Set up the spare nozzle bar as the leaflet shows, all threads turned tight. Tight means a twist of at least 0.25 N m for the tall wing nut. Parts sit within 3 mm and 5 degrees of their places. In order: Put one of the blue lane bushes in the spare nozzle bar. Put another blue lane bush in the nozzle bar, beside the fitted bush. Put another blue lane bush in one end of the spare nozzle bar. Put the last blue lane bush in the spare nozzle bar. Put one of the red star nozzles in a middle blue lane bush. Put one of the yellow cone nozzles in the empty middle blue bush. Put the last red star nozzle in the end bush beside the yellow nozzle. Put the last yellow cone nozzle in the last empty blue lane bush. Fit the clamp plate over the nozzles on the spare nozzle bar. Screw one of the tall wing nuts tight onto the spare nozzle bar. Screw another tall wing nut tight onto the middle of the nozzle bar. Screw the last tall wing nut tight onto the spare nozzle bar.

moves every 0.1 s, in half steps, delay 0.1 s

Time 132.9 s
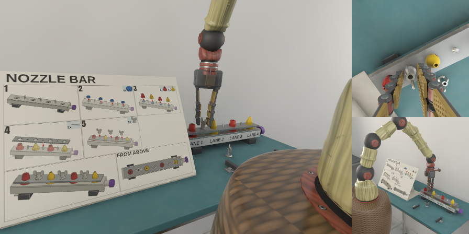C513 R529538415500600500600500501025e542392345

R502496497500532500500
R501496498502564501500
R501498498502596501500
R502498497500612500500
R502498497500616500500
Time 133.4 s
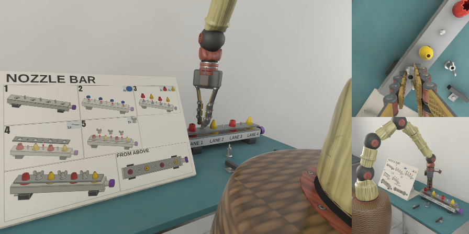C513 R529538415500600500586500449013e542392344

R502496497499616502500
R502496497499616502500
R502496497499616502500
R501496496500616500500
R501496496500616500500
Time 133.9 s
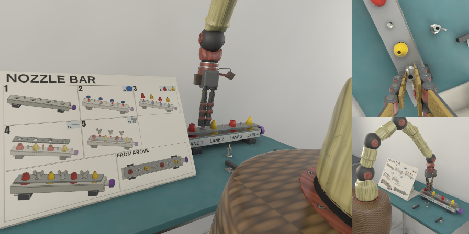C513 R529538415500600501489501401013e542392344

R501496496499614502500
R501498496499614502500
R501498496499616502500
R501498496499616502500
R501498496499616502500
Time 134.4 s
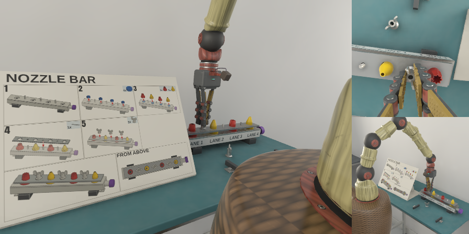C513 R529538415500600500409500459013e542392344

R500498497500616503500
R500498497500616503500
R500498497502616501500
R500498497500616500500
R500498497500616503500
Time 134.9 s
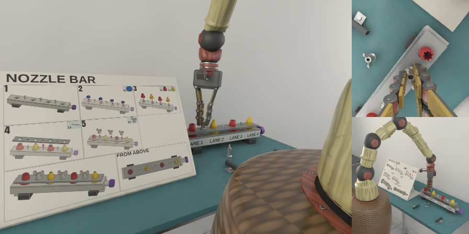C513 R529538415501600500419501558013e542392345

R500498497502614501500
R500498497502614501500
R500498497502616501500
R500498497502616501500
R501498498502616501500
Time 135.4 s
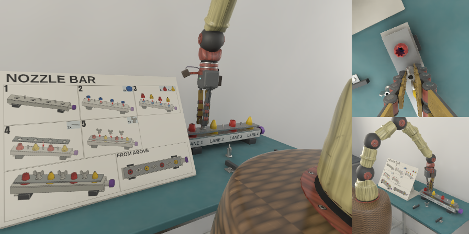C513 R529538415500600500509500600013e542392344

R501498498502616501500
R501498498502616501500
R501498498502616501500
R501498498502608501500
R501498498500570500500
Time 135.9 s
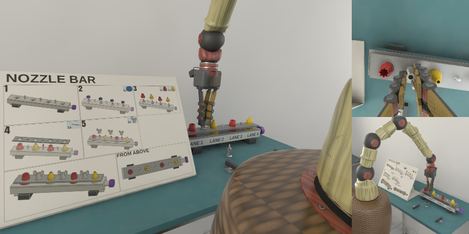C513 R529538415500600500590500544013e542392344

hold
R501496498500504500500
hold
R501496498500500500512
hold
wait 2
